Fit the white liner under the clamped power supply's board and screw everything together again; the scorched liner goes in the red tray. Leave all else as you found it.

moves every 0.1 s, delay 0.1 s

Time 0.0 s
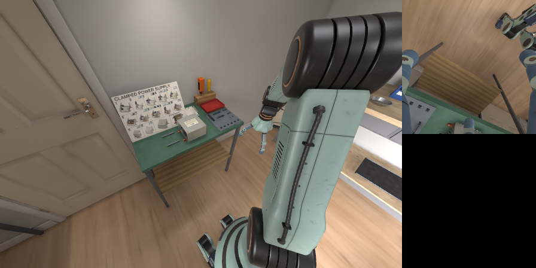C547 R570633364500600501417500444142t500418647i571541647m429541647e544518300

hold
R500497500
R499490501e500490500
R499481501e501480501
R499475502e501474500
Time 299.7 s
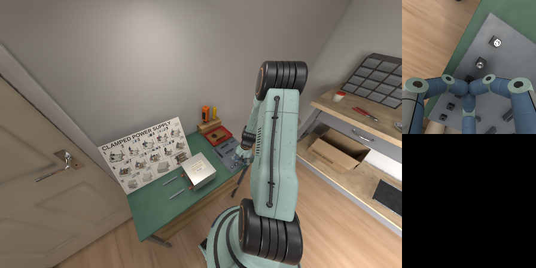C547 R561686364501600500444501583003t500490632i508504632m492505632e549542335

R504506500
R501503501
R499502500
R499502500
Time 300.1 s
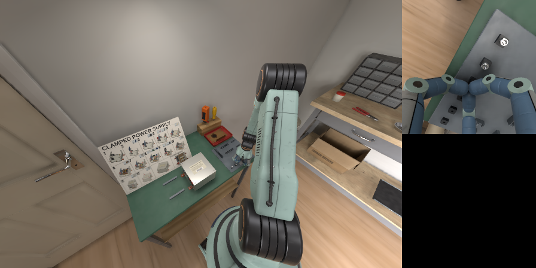C547 R562688364501600500444501583003t500490632i508504632m492505632e550544336

hold
hold
Rm506496496
hold
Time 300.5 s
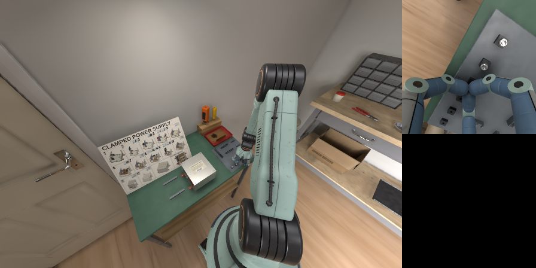C547 R562689364501600500444501583003t500490632i508504631m492505632e551544337

hold
R501499500
R501497500
hold
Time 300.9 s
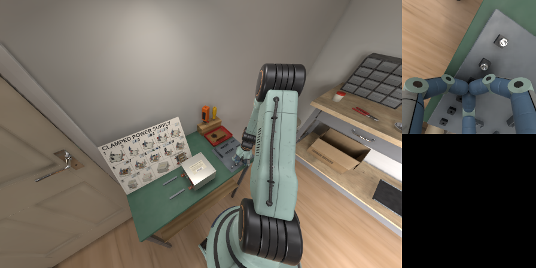C547 R562688364501600500444501583003t500490632i508504632m492504632e551544337

Ri495498496m504496496
hold
Ri495498497
Rt500503499
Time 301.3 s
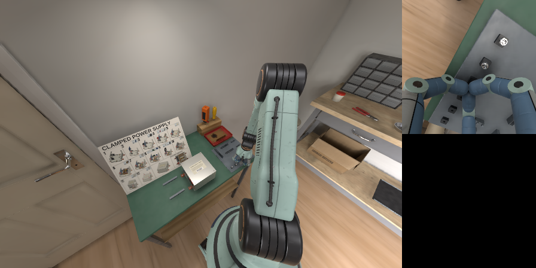C547 R562688364501600500444501583003t500490632i508504632m492504632e551544336

R499500500
hold
R499501500
R500502500t500501499i497498497m504498497
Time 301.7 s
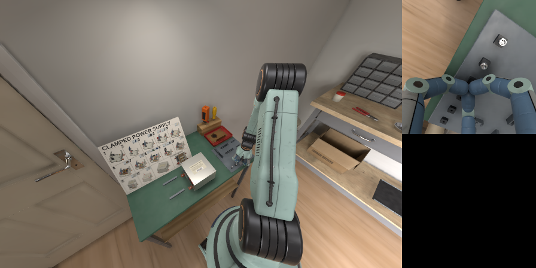C547 R562688364501600500444501583003t500490632i508504632m491504632e550544336

R500502500m503498497
Ri498498498m503498498
R500501500
Rt500502499i496498497m504498497
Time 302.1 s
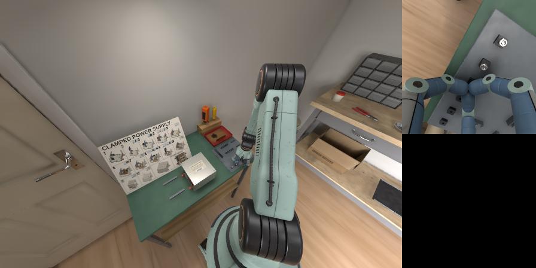C547 R562688364501600500444501583003t500490632i508504632m491504632e550544337

hold
hold
R500501500
R499501499
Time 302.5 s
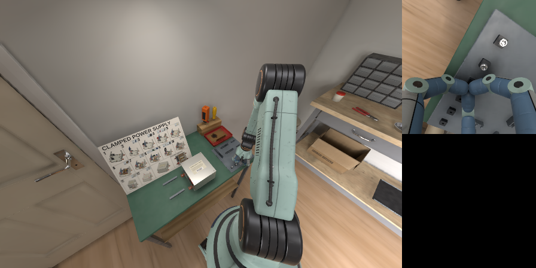C547 R562689364501600500444501583003t500490632i508504632m491504632e550545337

R499501499
R499501500
hold
hold
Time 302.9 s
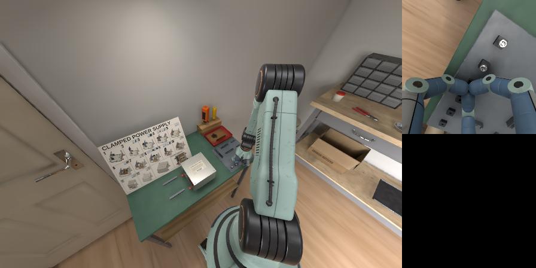C547 R561689364501600500444501583003t500490632i508504632m491504632e550545337

hold
Rt500501499i498499498m503499498
Rt500500499i500500499m501500500
Rt500498500i502501500m498501500
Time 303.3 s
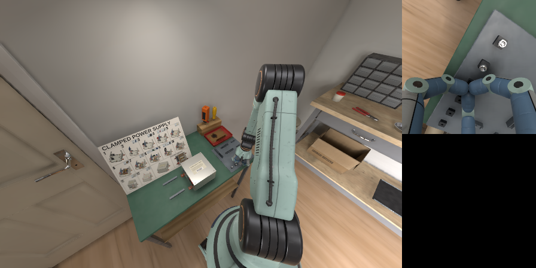C547 R561689364501600500444501583003t500490632i508504632m491504632e550545337

Rt500495500i504502500m496502500
hold
Ri503502500m497502500
Rt500499501i502502501m498502501
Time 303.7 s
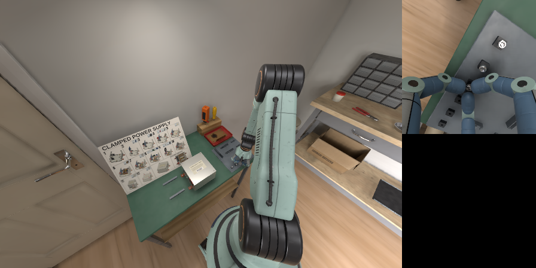C547 R561689364501600500444501583011t500486631i511506632m488505632e550545337

hold
Ri501501501
hold
Rm500501500
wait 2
R499501500
R498501499
hold
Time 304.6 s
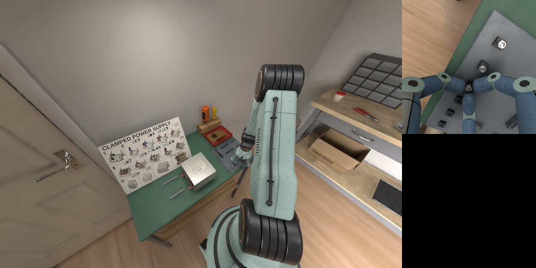C547 R561689364501600500444501583014t500485632i513507633m487508632e550545337

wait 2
Rt500505500i496498500m504498500
hold
Ri496498500m504498500
Rt500501499i497498498m502498498
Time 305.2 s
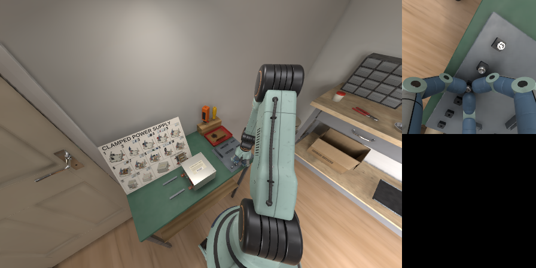C547 R561689364501600500444501583008t500489633i510506633m489507633e550545337

Rt500503498i496497497m504497497
hold
hold
R500500501i496498497
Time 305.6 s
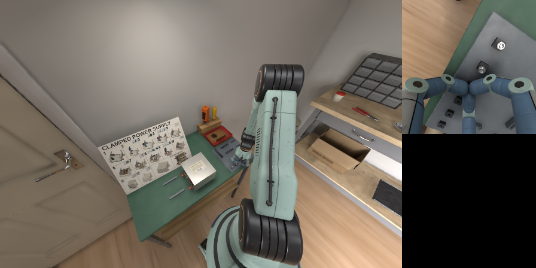C547 R561689364501600500444501583004t500490632i508505632m491505631e550545337

Rt500503498i495498497m504498498
Rt500504497i495497496m505498497
Rt500504498i494497496m505497497
Ri495497496
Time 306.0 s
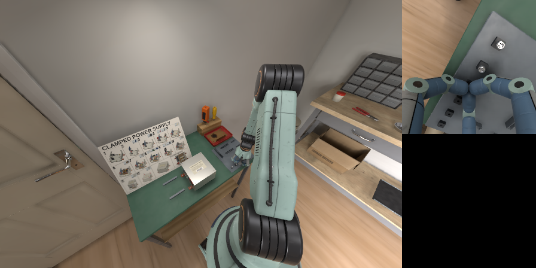C547 R561689364501600500444501583004t500490632i508505632m491505632e550545337

hold
hold
R500500500t500503498i495497497m504498497
R500499500
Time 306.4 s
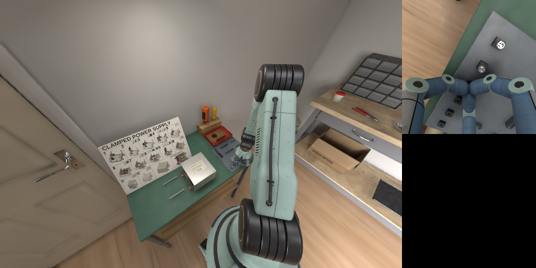C547 R561689364501600500444501583004t500490632i508505632m491505632e550545337

R500497500
R500496500i496498497m504498498
R500494500m503498498
R500492500
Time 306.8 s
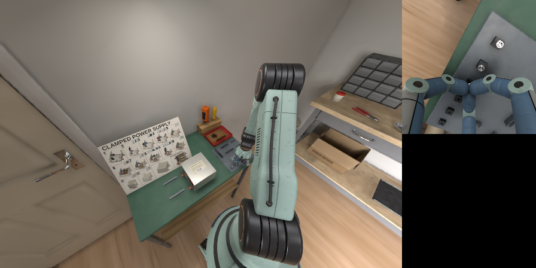C547 R561688364501600500444501583003t500490632i508504632m491505632e550544336

R501494500t500502499i497498498
Rm503499498
R500500500
hold
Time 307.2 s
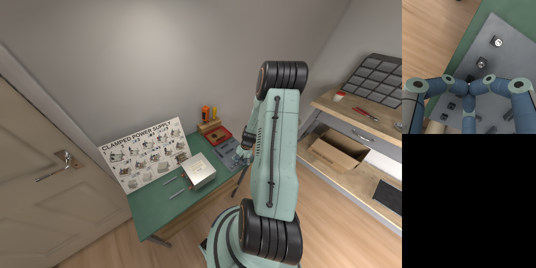C547 R561686364501600500444501583003t500490632i508504632m491505632e550542335

R498498500
R491490500i498499499m502499499
R481482500
R468478499
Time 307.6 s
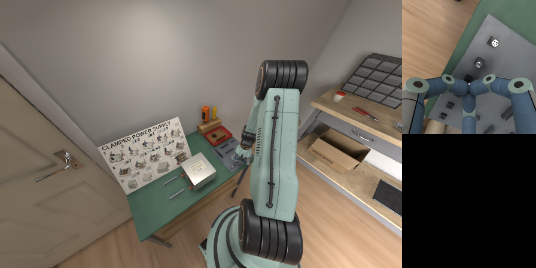C547 R559684364501600500444501583003t500490632i508504632m491505632e548541334

R458479500t500501499
R454480500
R454480500
R454481500
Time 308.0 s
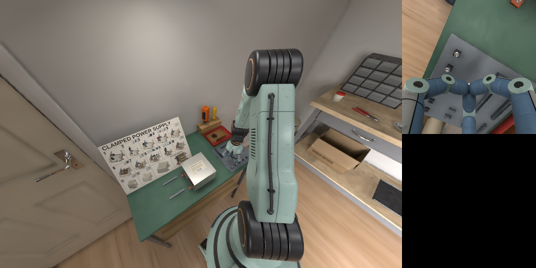C547 R543675364501600500444501583003t500490632i508504632m491505632e537533328

R453483500i498498498
R452486502t500502499m502499498
R451489504
R451493505
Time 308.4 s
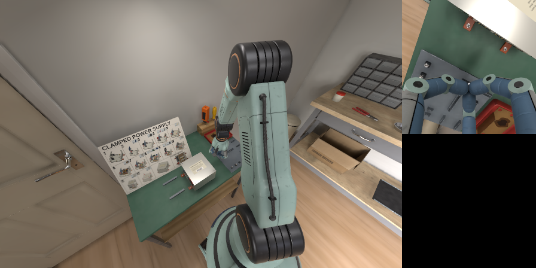C547 R522667364501600500444501583003t500490632i508504632m491505632e526529322

R452496506i497498498m503498498
R458500506
R465502506
R480501504i497499498
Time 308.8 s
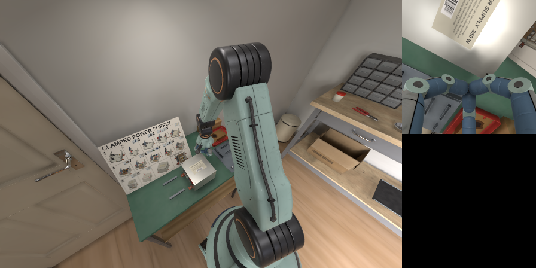C547 R502665367501600500444501583003t500490632i508504632m491505632e516531321

hold
R500500500
hold
R500501500
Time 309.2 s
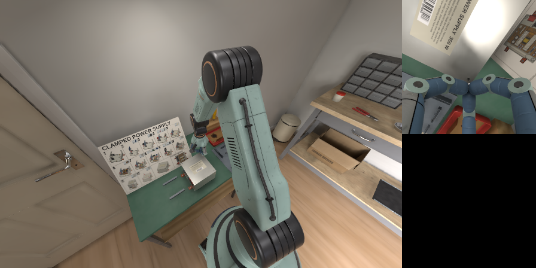C547 R496665368500600500444501583003t500490632i508504632m491505632e513532321

R500504499m502499499
R500506497
R500505498
R501503500
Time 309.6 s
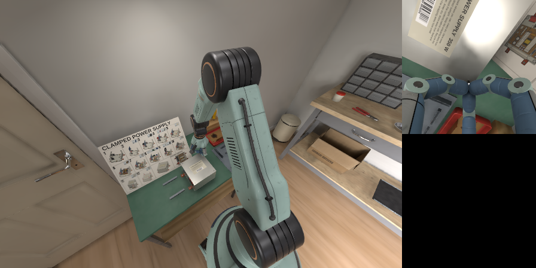C547 R496667367500600500444501583003t500490632i508504632m491505632e513532322

R501502501i498499499
Rt500501499
R500502500
hold
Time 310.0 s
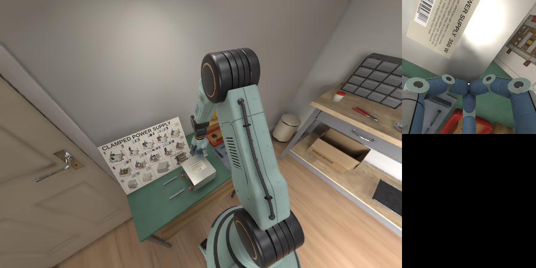C547 R497668367500600500444500583003t500490632i508504632m491505632e513533323

R500502500
R500502501
hold
hold
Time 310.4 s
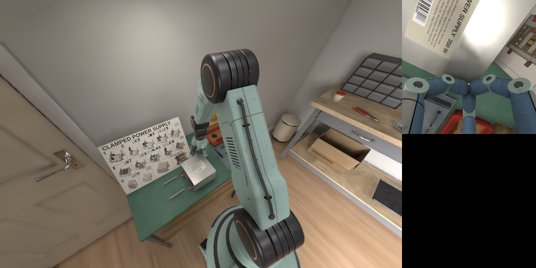C547 R497669368500600500444500583003t500490632i508505632m491505632e512534323

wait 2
R500501500
R500502500
hold
Rm501499499
R501501501m502499498
Ri497499498
R501501500t500502499
Ri496498497m503498498
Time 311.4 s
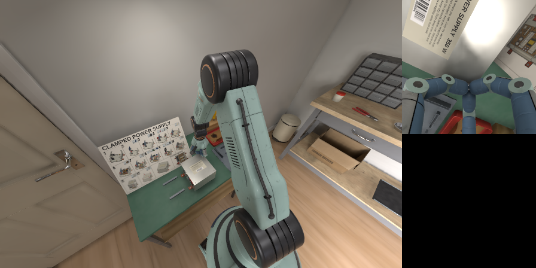C547 R497669368500600500444500583003t500490632i509505632m492505631e513534324

Rt500503498i495498497
Ri495497496
Rm504498498
Ri496498497m503498498
Rt500501499i499499499m501499499
Rt500499500i501501500m499501500
Rt500496500i503502500m497502500
Rt500495500i504502500m496502500
hold
Rm498501501
Rt500499501i501501501
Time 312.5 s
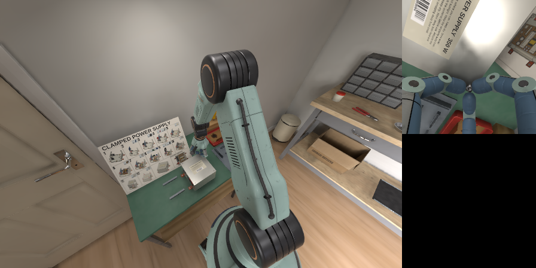C547 R497670368500600500444500583011t500486632i512507632m489507631e512534324

Rt500499501m499501501
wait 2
R500494500
R500489500m499500500
R500492500
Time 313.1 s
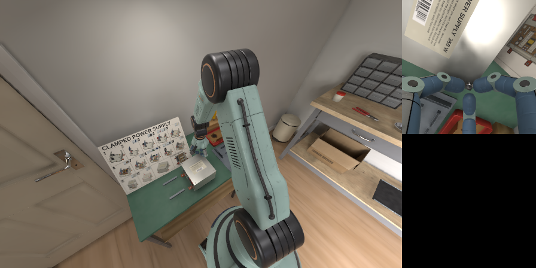C547 R497668368500600500444500583014t500485633i513507633m487508632e513533323

hold
hold
R514499498
R529497495
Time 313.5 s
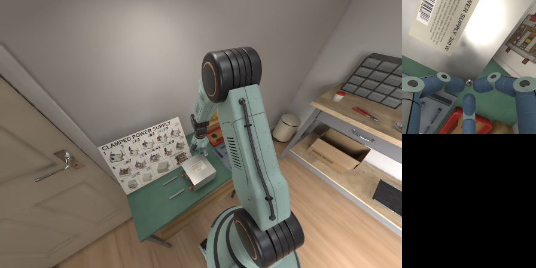C547 R497667368500600500444500583015t500485633i513507633m487508632e513532322

R543497492
R551500491
R555505490
R556511490
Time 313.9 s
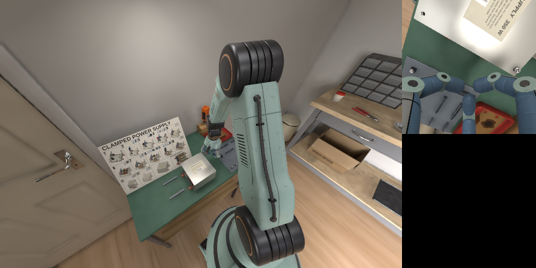C547 R517666364500600500444500583015t500485633i513507633m486508632e522529321

R555516490
R555520490
R551522492
R545525495
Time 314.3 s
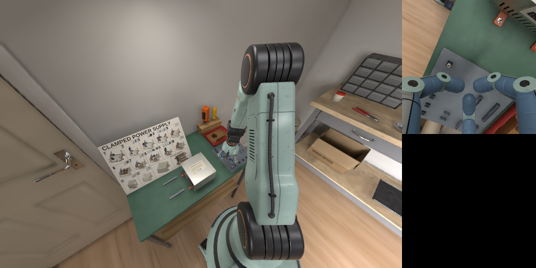C547 R541674360500600500444500583015t500485633i513507633m486508632e535531325

R533527499
R520525502
R509516502
hold
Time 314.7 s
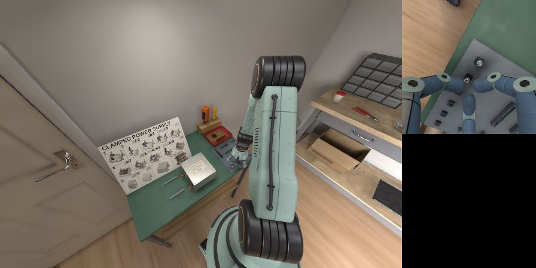C547 R554684359500600499444501583015t500485633i513507633m486508632e545539332

R500500500
hold
R500501500
R500506501
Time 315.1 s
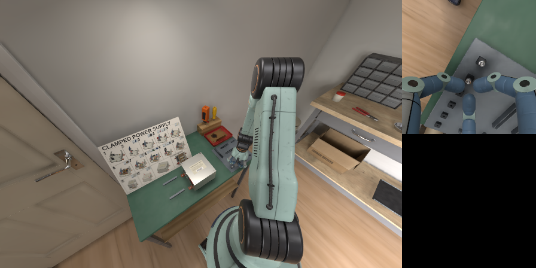C547 R554685359501600500444501583015t500485633i513507633m486508632e545540333

R500511501
R500511500
R500508500
R500504500
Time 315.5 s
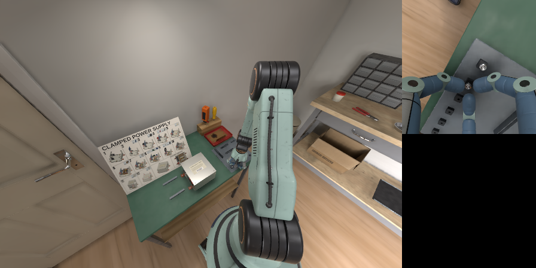C547 R554689359501600500444501583015t500485633i513507633m486508632e545543336

hold
R500500500
hold
Rt500505500i496498500m504498500
hold
Ri496498500m504498500
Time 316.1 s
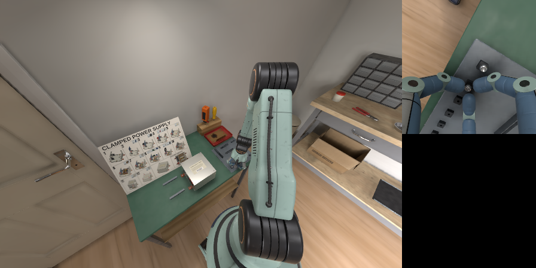C547 R554689360501600500444501583013t500486633i512507633m487508632e546544337

Rt500501499i498499499m502499499
Rt500503498i495497497m504497497
hold
hold
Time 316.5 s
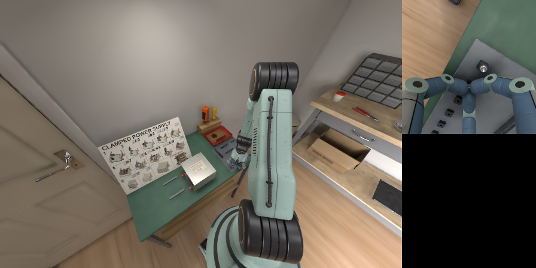C547 R554689360501600500444501583005t500490632i509505632m491506632e546543337

R500500499i496498497m504498498
Rt500503498m505498497
Rt500504498i495497496m506497497
R500501499
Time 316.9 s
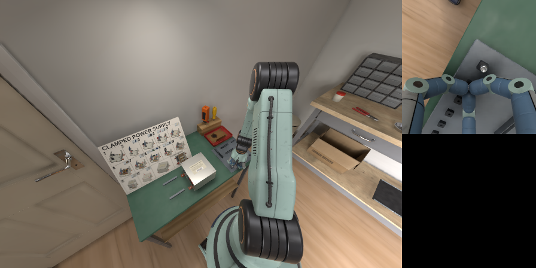C547 R554689359501600500444501583004t500490632i508505632m491505632e546543336

hold
Rm506497496
Rt500504497
hold
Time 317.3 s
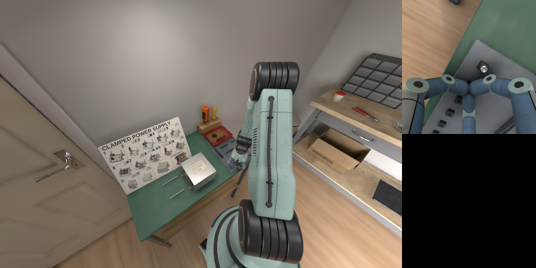C547 R554689359501600500444501583004t500491632i508505632m491505632e546543336

hold
R500500500t500503498
R500499500
R500497500
R500496500m505497497
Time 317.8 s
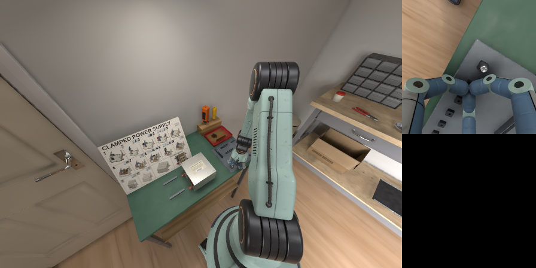C547 R554689359501600500444501583004t500491632i508505632m491505632e546543336

R500494500i496497497
R500492500
R500494500
Rm505498497
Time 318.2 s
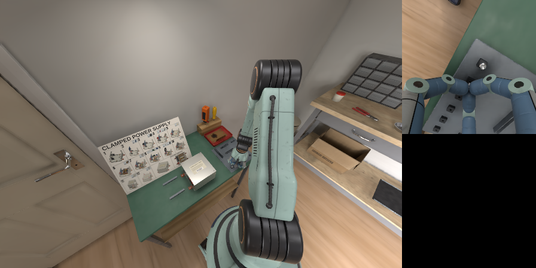C547 R554686359501600500444501583004t500490632i508505632m491505632e545541335

Ri496498497
Rm504498497
R498498500
R492488496
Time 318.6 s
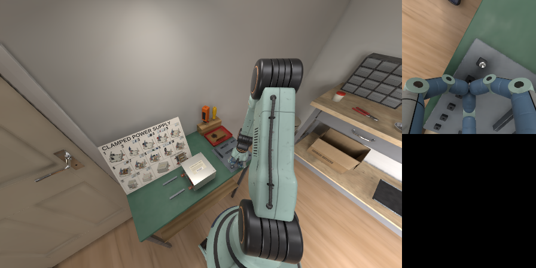C547 R554686359501600500444501583004t500491632i508505632m491505632e545541334

R485478491
R475472485
R466471482
R461473480
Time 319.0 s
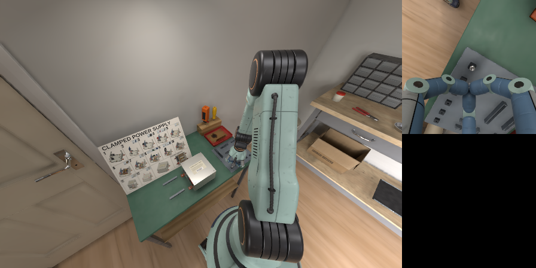C547 R547678355501600500444500583004t500491632i508505632m491505632e540533327

R460476479
R459481477
R457487477
R460494479
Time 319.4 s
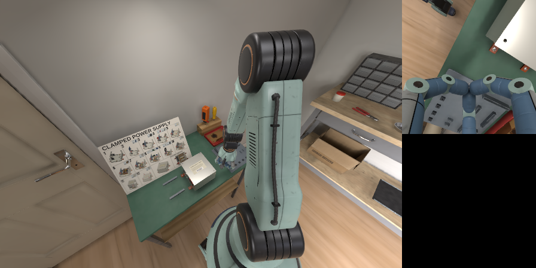C547 R530667346501600500444500583004t500491632i508505632m491505632e529524315

R468498483
R482500490
hold
hold
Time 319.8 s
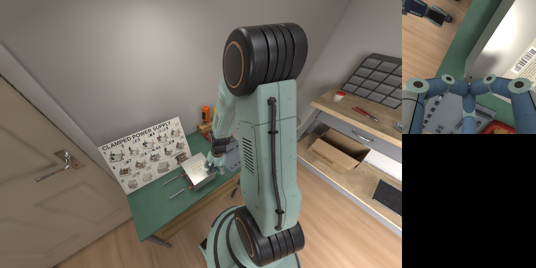C547 R517665339501600500444501583004t500491632i508505632m491505632e522521310

hold
R499504499
R498507497
R499506498
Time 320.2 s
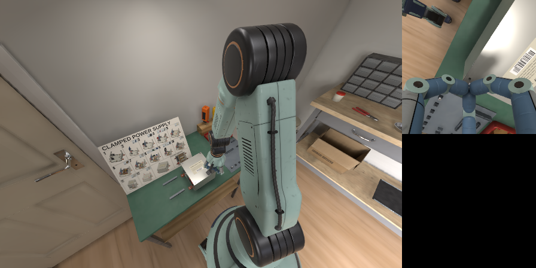C547 R516666339500600500444500583004t500491632i508505632m491505632e522522311

R500503500
R500502501
R500502501
Ri497498498
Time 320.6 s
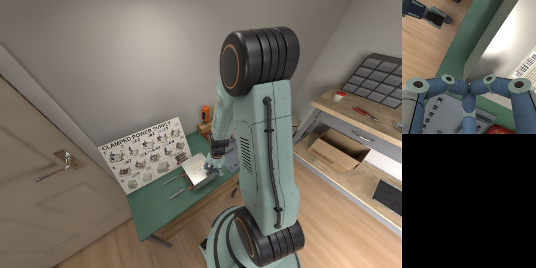C547 R516668339500600500444501583004t500491632i508505632m491505632e521523312

R500501500
R500502500
hold
R500501500
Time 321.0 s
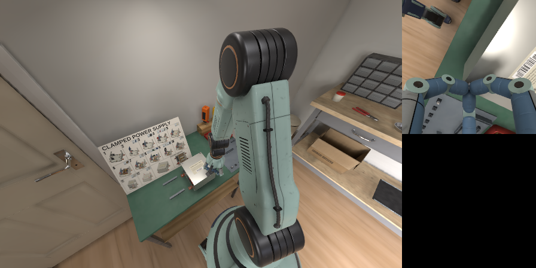C547 R516669339500600500444500583004t500491632i508505632m491506632e521523313

Ri496498497m505497496
hold
hold
R500500500
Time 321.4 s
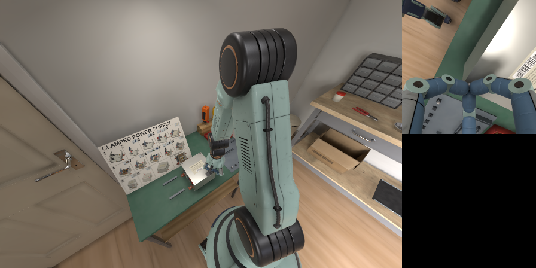C547 R516669339500600500444500583004t500491632i508505632m491506632e521523313

R500499500i495497497m506497496
hold
R500499499
R500501499
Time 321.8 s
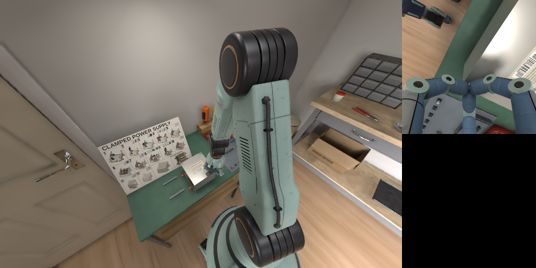C547 R516668339500600500444500583004t500491632i508505632m491506632e521523313

R500502500
R500502500i496498497m505497496
hold
hold
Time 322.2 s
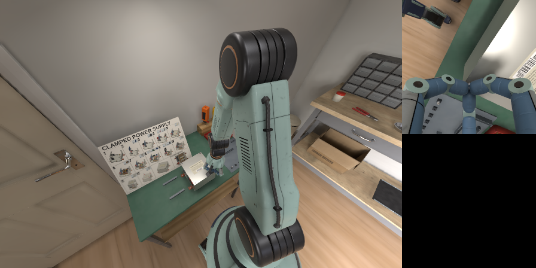C547 R516669339500600500444500583004t500491632i508505632m491506632e521523313

R500500500
R500499500t500504498i495497497m506496496
Rm506496495
hold
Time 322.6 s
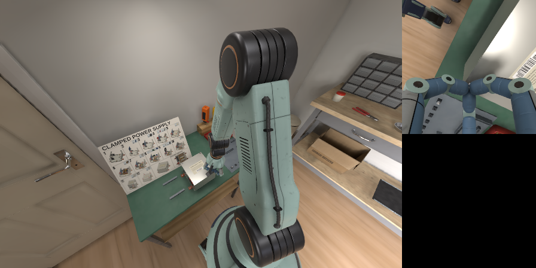C547 R516668338500600500444500583004t500491632i508505632m491505632e521523313

R501501501i495498497m506497496
R501502501t500503498i496498497m505497497
Rt500502498i496499497m504498497
hold
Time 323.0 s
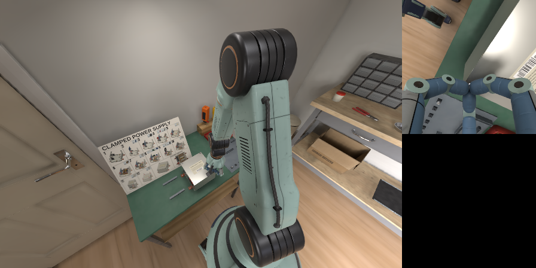C547 R516669339500600500444501583004t500491632i508505632m491505632e521524313

Ri497499498m503498497
hold
Rt500503498i496498497m504497497
R499501500i495498497m505497497
